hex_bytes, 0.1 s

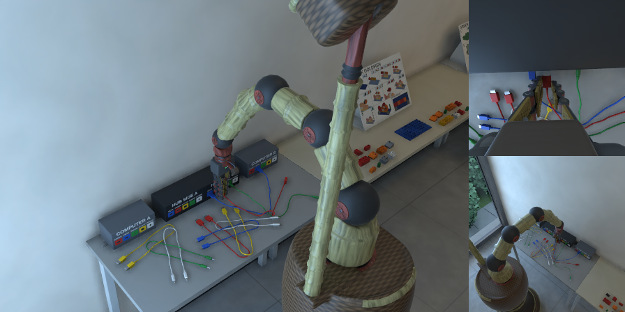R -15 1370 1544, 0 100 0, 76 -1 65, 19. Base. Camera 1423, 2 61 79, 100 -3 0

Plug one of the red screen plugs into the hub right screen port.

800800800800800800EDE800800800
